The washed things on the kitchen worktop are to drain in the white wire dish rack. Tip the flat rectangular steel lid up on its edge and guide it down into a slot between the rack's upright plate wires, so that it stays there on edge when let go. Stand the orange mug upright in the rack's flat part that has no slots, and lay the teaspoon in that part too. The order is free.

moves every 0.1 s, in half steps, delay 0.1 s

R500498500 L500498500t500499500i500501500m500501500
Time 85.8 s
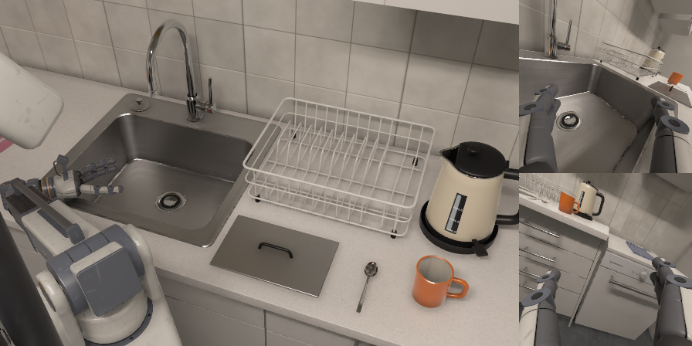C542 R610759300535507593585457471126t500425646i512574647m488574647e570743255 L403747524594507532533476409126t500575645i512426647m488426647e359733486

L504492498499502503500t500491500i500509500m500509500
L509484496499504507500t500488500i500512500m500512500
L518472492495510513500t500489500i500511500m500511500
L526464489492516521500t500497500i500500501m500500501
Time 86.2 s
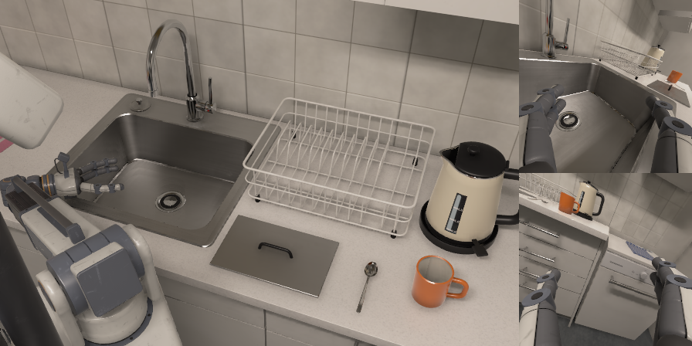C542 R610758300535507593585457471126t500425646i512574647m488574647e569743255 L405743523595514527530476408108t500563646i512438647m488438647e361728487

L540452482492520526500t500493502i500506502m500506502
L558444472491522528500t500501500i500503500m500503500
L572438466492522527500t500499499i500502499m500502499
L582436462493522525500t500500498i500500498m500500498
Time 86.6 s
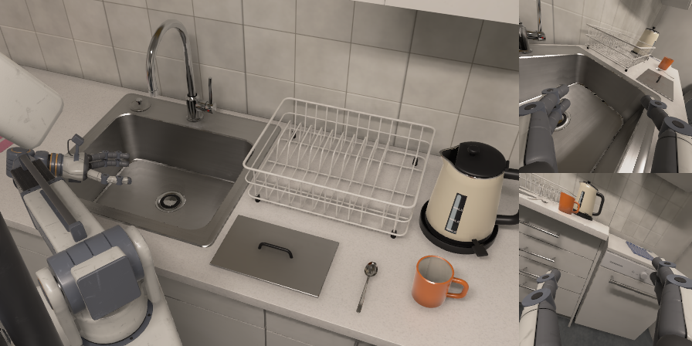C542 R610758300535507593585457471126t500425646i512574647m488574647e569743255 L416734518594532513522475406104t500562646i512441648m488441648e371709489

L585438460494520520500t500495500i500501500m500501500
L588440461493518518500t500485501i500510501m500510501
L591442462495516518500t500496501i500504501m500504501
L593444463496516515500t500503499i500499499m500499499
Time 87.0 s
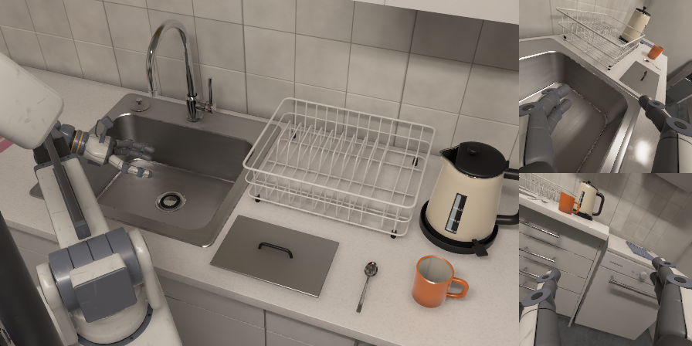C542 R610758300535507593585457471126t500425646i512574647m488574647e569743255 L434722510589546499513473404090t500552647i512445648m488445648e390692487

L595446467497516512500t500508499i500495499m500495499
L596448469497516512500
L598452470497514512500
L600456469497512512500
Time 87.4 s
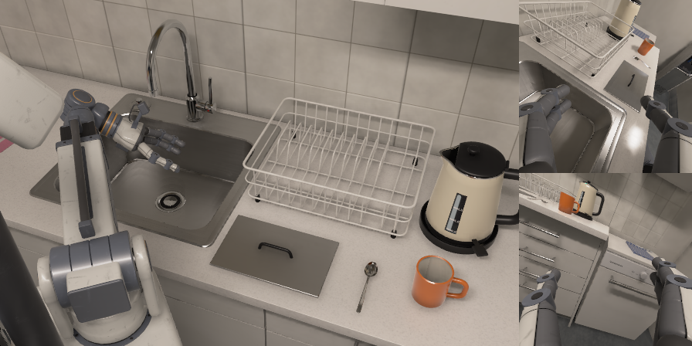C542 R610758300535507593585457471126t500425646i512574647m488574647e569743255 L454712503583555488505472404102t500560646i512441647m488441647e409679485

L602462468496512511500
L602466468498512510500
L602470468498512510500
L604472468500510509500
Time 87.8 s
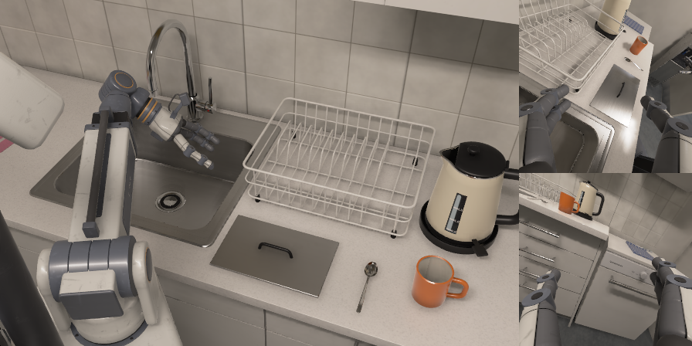C542 R610759300535507593585457471126t500425646i512574647m488574647e569743255 L478704495575562479499470405102t500560646i512441647m488441647e429671483

L605476465500508509500
L603480461499508507500
L602486459501508506500
L602490458501508506500
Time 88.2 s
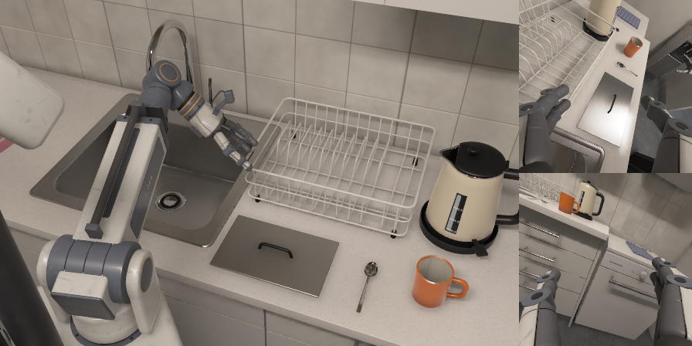C542 R610759300535507593585457471126t500425646i512574647m488574647e569743255 L498701488570567475495470405102t500560646i512441647m488441647e448666479

L603494455502506505500
L601498451502504505500
L598502448504502505500
L594504446503502503500
